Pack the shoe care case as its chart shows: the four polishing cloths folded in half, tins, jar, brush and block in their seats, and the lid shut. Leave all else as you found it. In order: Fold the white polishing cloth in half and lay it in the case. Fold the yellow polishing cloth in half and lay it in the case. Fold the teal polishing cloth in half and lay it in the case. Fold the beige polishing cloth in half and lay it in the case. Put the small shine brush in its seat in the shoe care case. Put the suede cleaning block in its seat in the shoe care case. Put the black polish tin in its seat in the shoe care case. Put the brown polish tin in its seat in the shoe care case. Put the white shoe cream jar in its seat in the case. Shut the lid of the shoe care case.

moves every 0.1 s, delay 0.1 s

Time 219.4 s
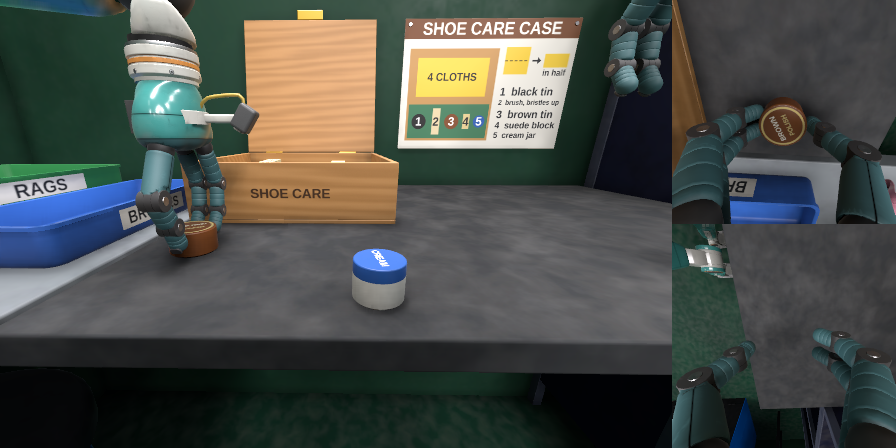C517 R573486313500600500502500600063t500459645i512540647m488540647e626438262 L460524323500600500498500400044t500531645i512470647m488469647e390466294 E500517

L501476501e501486500
L502472502e503483501
L505467505
L508465509
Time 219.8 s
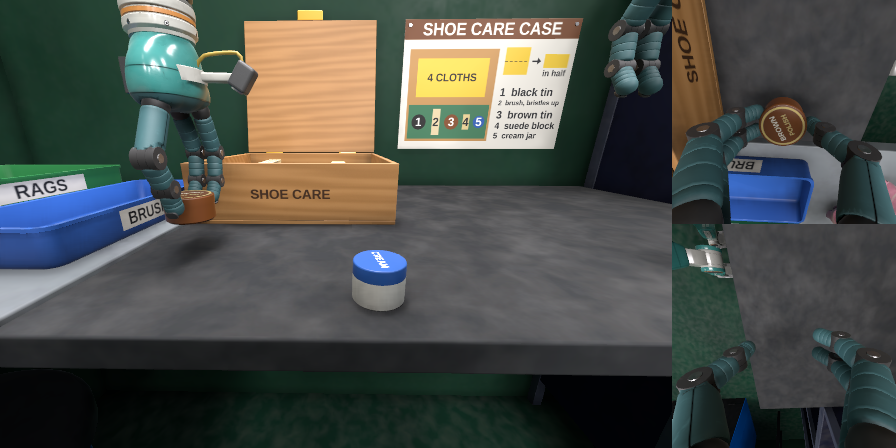C517 R573486313500600500502500600063t500459645i512540647m488540647e626438262 L460514324500600500498500400044t500531645i512470647m488469646e391461294 E500517

L512466514
L515469518
L517479521
L518489523
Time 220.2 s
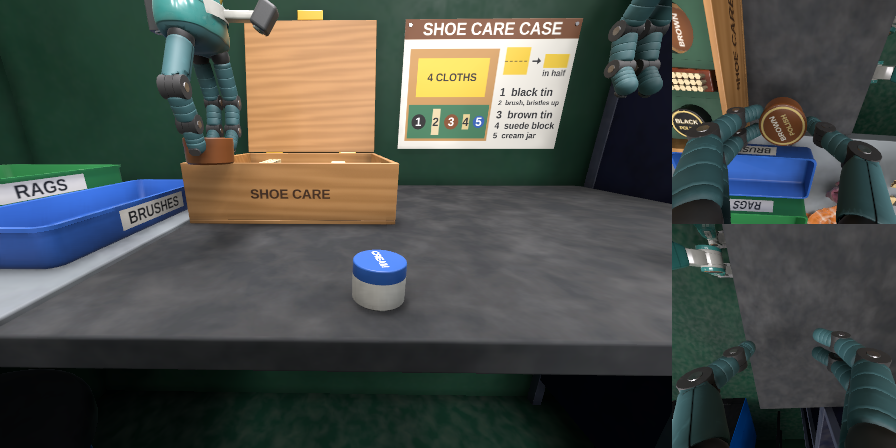C517 R573486313500600500502500600063t500459645i512540647m488540647e626438262 L466499331500600500498500400044t500531645i512470647m488469646e398455298 E500517

L520496526
L521499528
L521500530
L521500531
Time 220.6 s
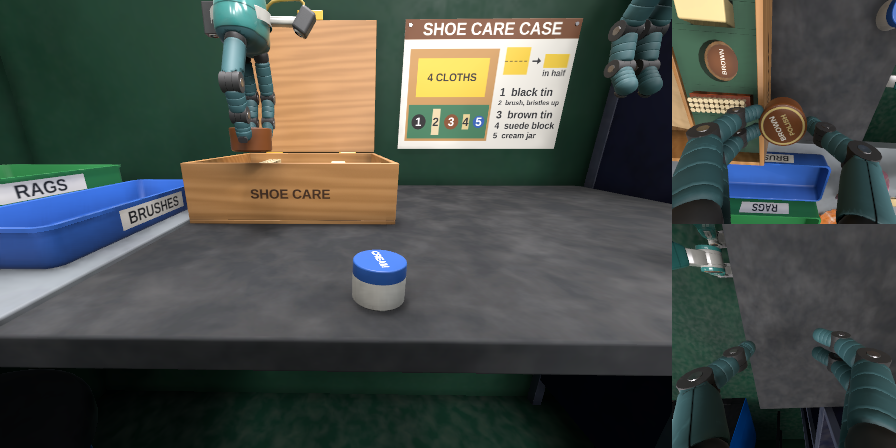C517 R573486313500600500502500600063t500459645i512540647m488540647e626438262 L475498343500600500498500400044t500531645i512470647m488469646e410454304 E500517

L520501531
L519502530
L516507529
L513510526
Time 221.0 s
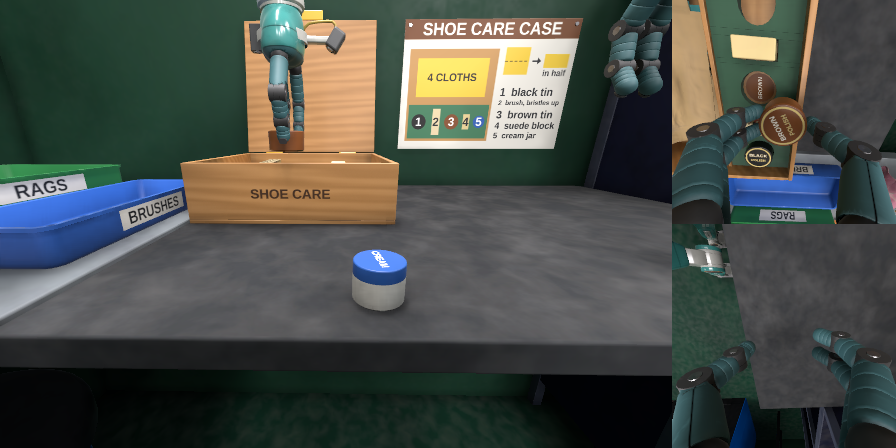C517 R573486313500600500502500600063t500459645i512540647m488540647e626438262 L484498356500600500498500400044t500531645i512470647m488469646e425454309 E500517

L510510520
L507508515
L504505508
hold
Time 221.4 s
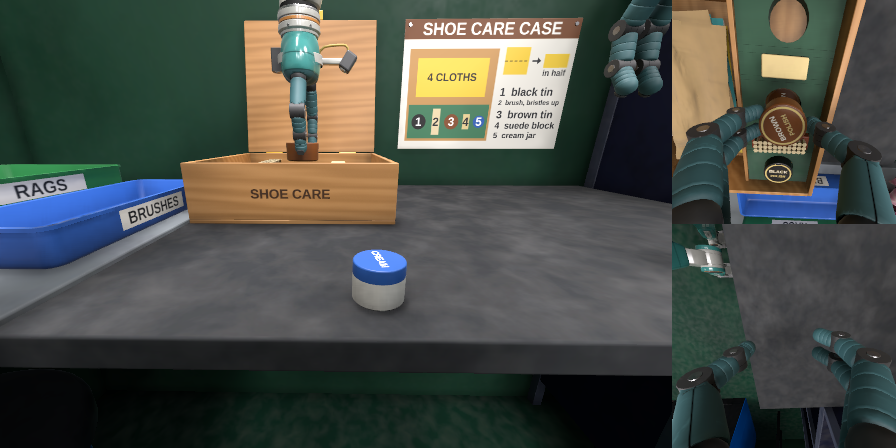C517 R573486313500600500502500600063t500459645i512540647m488540647e626438262 L488502364500600500498500400044t500531645i512470647m488469646e437456310 E500517

hold
hold
hold
L500502500
L500504500
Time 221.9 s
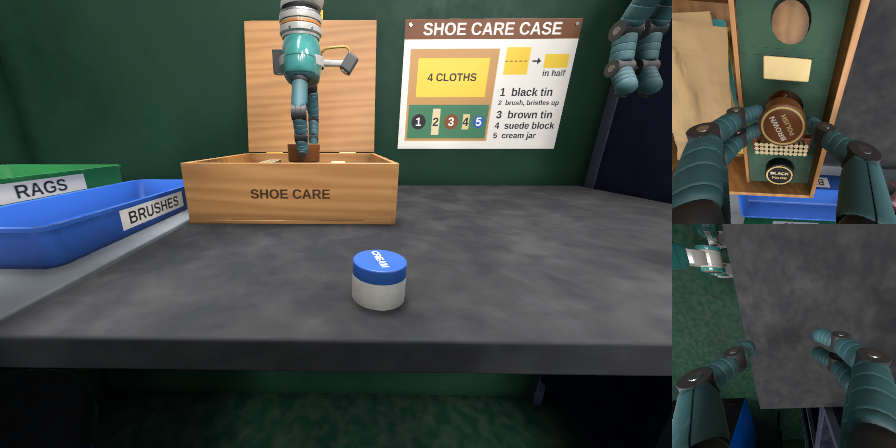C517 R573486313500600500502500600063t500459645i512540647m488540647e626438262 L489503364500600500498500400044t500531645i512470647m488469646e437456310 E500517

L500505500
L500505500499499500500
L501506499
L501505499
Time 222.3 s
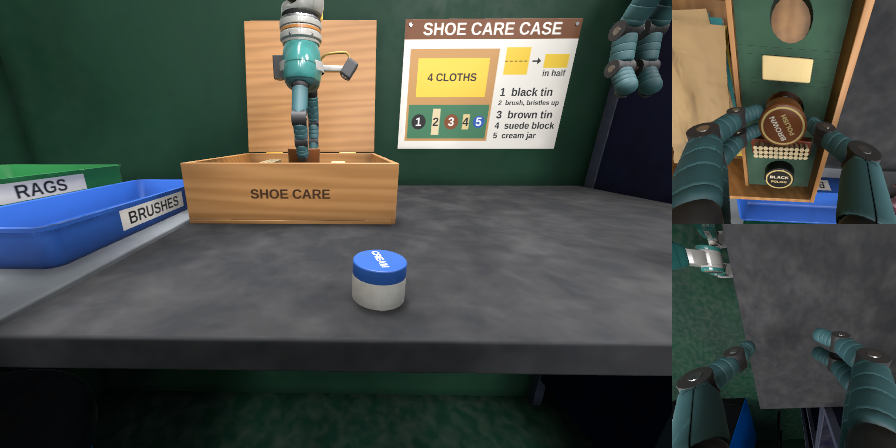C517 R573486313500600500502500600063t500459645i512540647m488540647e626438262 L489505364500600500498500400044t500531645i512470647m488469646e437457310 E500517

L500503500
hold
hold
hold
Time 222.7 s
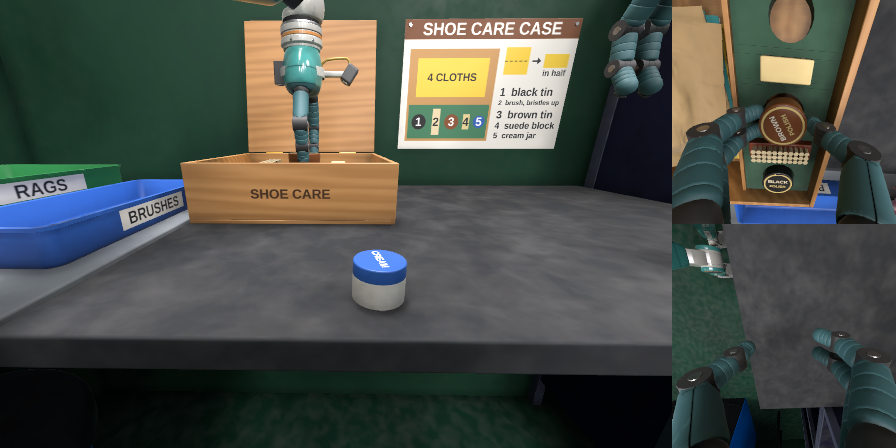C517 R573486313500600500502500600063t500459645i512540647m488540647e626438262 L489506364500600500499500400044t500531645i512470647m488469646e437458310 E500517

hold
L500501500
hold
L500502500
L500503500
L500504500
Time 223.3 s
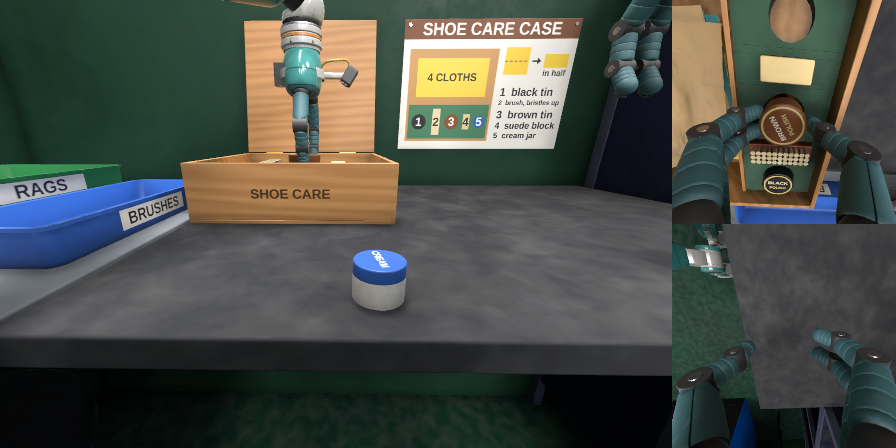C517 R573486313500600500502500600063t500459645i512540647m488540647e626438262 L489507364500600500499500400044t500531645i512470647m488469646e437458310 E500517

L500504500
L500503500
L500503500
L501503499
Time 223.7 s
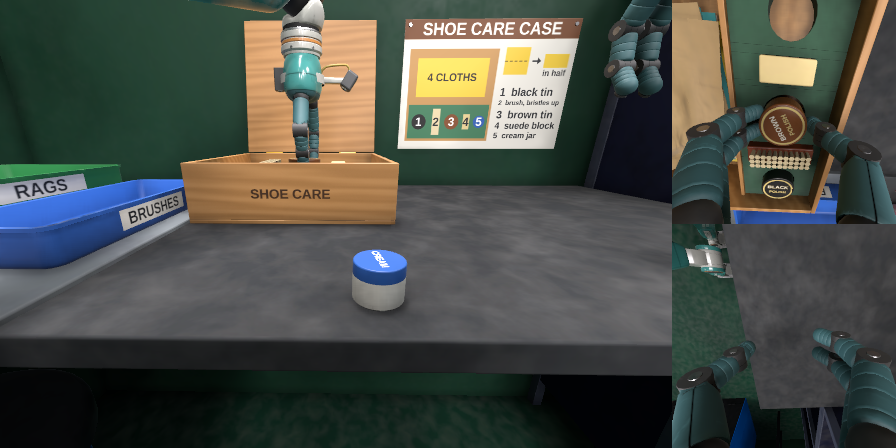C517 R573486313500600500502500600063t500459645i512540647m488540647e626438262 L489508364500600500499500400044t500531645i512470647m488469646e437459310 E500517

L501504499
L500503500501501500500
L500503500
L500503500
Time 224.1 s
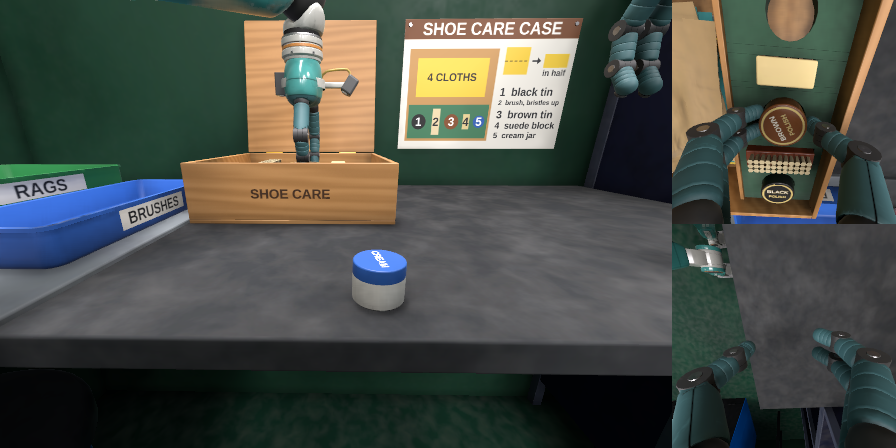C517 R573486313500600500502500600063t500459645i512540647m488540647e626438262 L489510364500600500498500400044t500531645i512470647m488469646e436460311 E500517

L500500500
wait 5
Lt500492498m500507499
Lt500496499i500503499m500503499
L500499500t500501500i500499500m500499500
L499499500500499499500
Lt500502500i500498500m500498500
